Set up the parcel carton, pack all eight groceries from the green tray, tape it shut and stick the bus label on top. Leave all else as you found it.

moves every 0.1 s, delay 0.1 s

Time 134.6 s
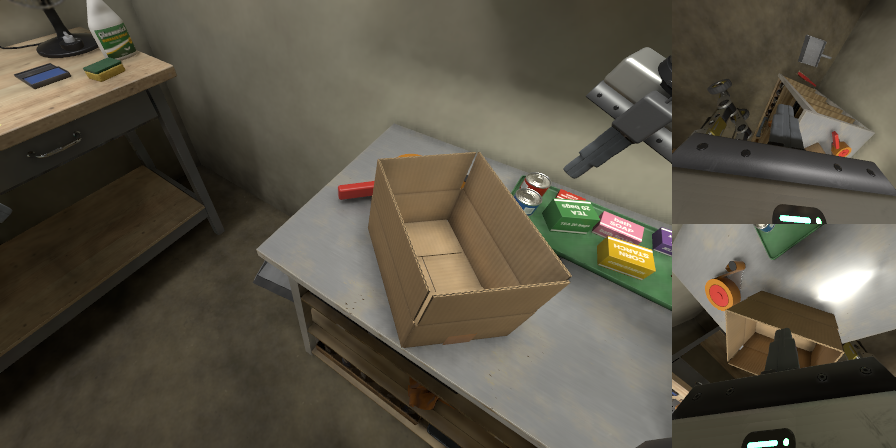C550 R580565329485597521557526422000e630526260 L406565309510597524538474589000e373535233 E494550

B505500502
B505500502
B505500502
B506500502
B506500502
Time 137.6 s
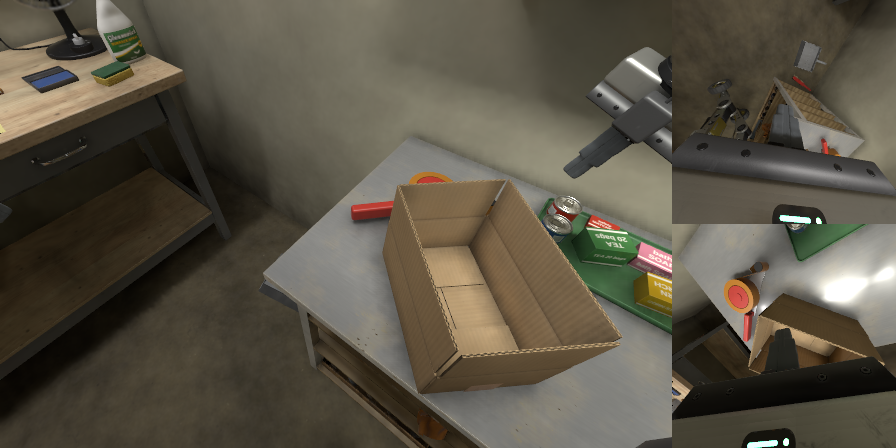C550 R580566329485597520557526422000e630526259 L406566309510597523538475589000e373535232 E494550

hold
hold
hold
hold
E498500
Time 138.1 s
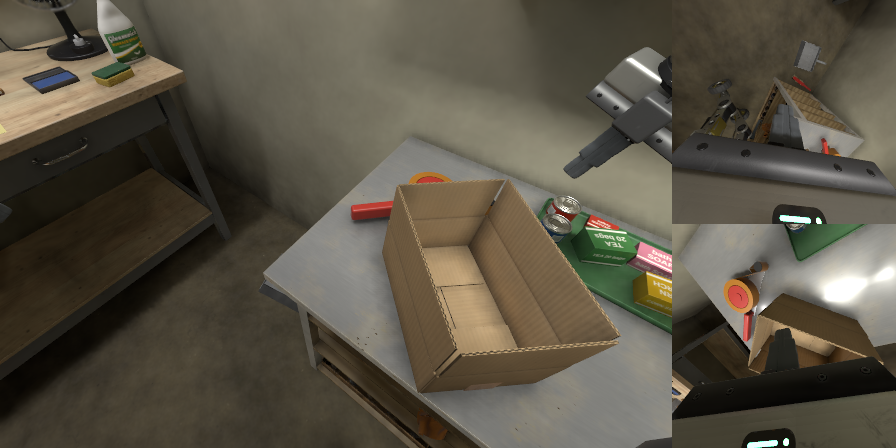C550 R580565329485597521557526422000e630526260 L406565309510597524538474589000e373535233 E494550

E483501
E454504
E421506
E396508
E389509
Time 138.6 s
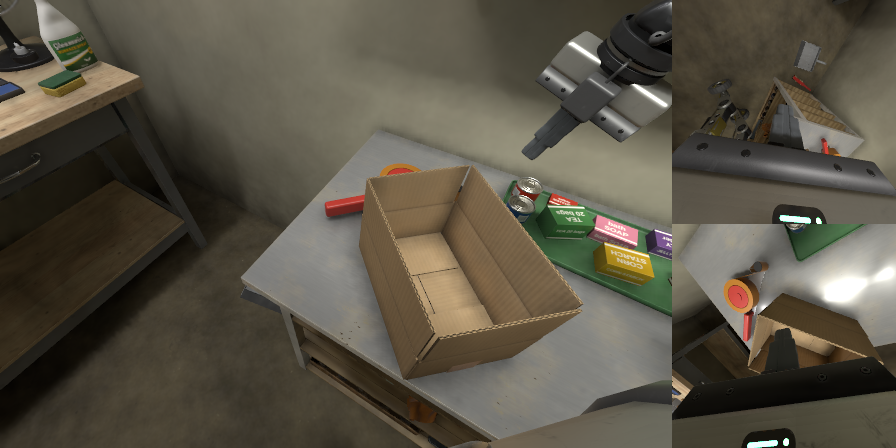C551 R564565340482597518569526432000e624526280 L395565293506597525524474594000e375534213 E485551

E402508
E433506
hold
hold
hold
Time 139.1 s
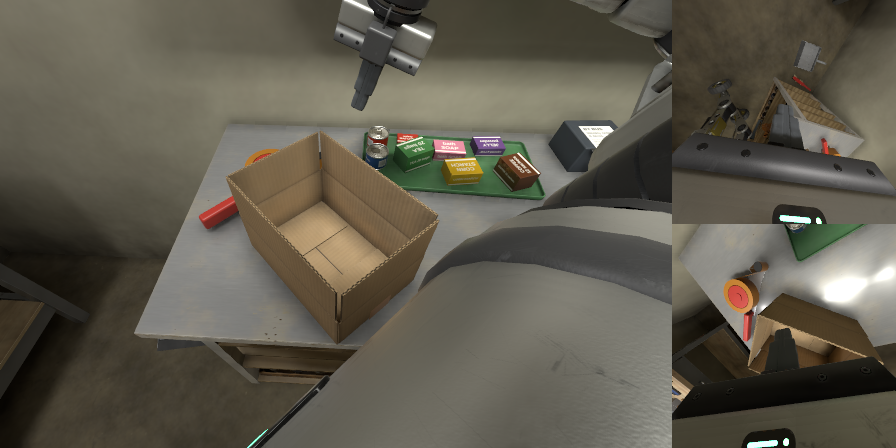C553 R509564357475597508592526470000e590525330 L379564239494597525479474594000e397534158 E458553

hold
hold
hold
R510502503502496498500
R523505508505491495500
R539509514509484493500
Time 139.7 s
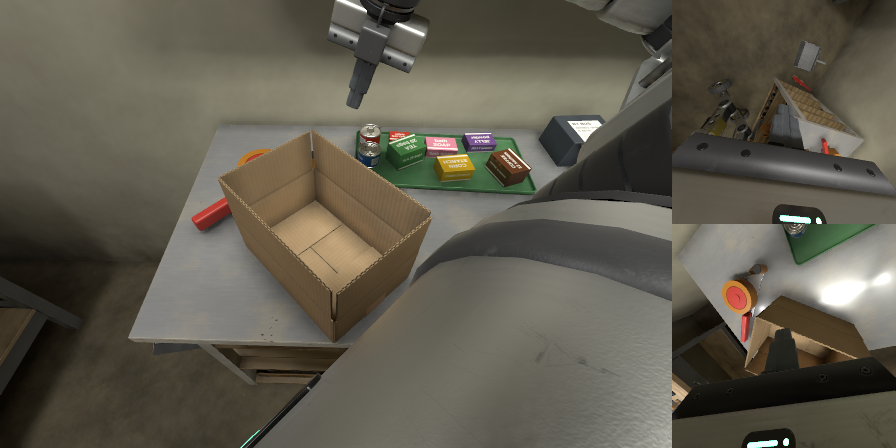C553 R510565358477597509594524476000e589525331 L379565237494597525478474594000e398534157 E457553

R552511519512479491500
R558512521514477491500
R558512521516476492500
R557512521517476493500e527515457
R554511521516477494500
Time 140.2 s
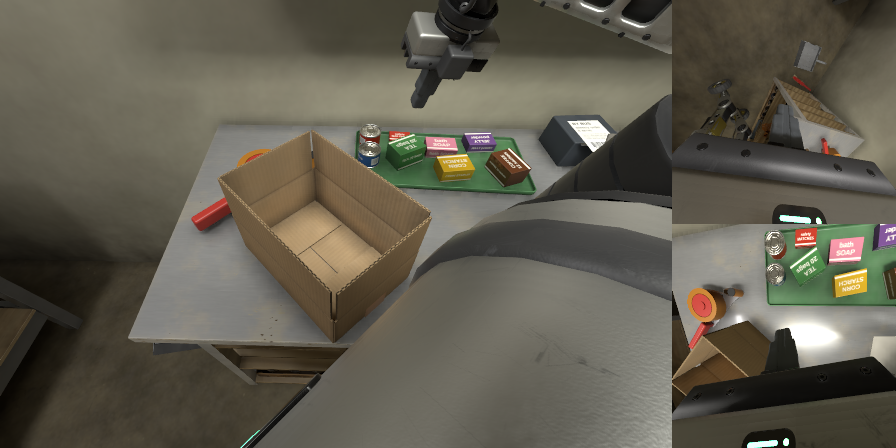C553 R539571369485595526597510520000e603530315 L379564237494597525478474594000e398534157 E457553

R541508516513482496500
R527505510509488498500
R513502505505494499500
R504501502
hold
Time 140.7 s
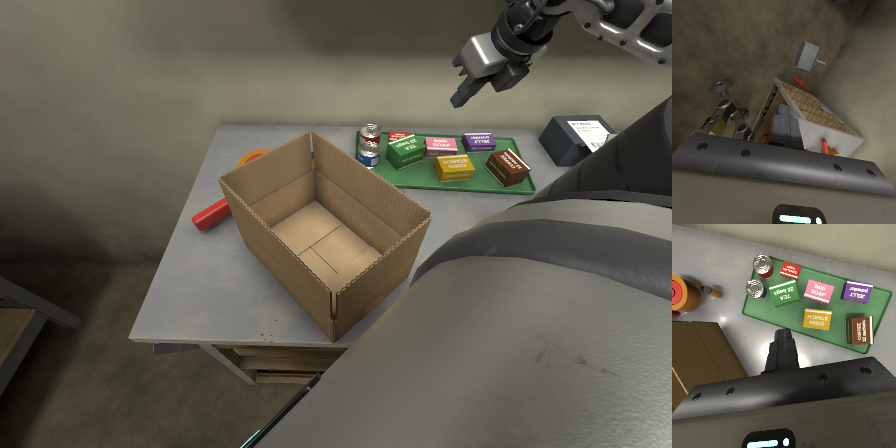C553 R555575375481590538590500544000e611535299 L379565237494597525478474594000e398534157 E457553

hold
R496503504498494498540
R493507509497487496540
R489512515496478493540
R485515519495470490533
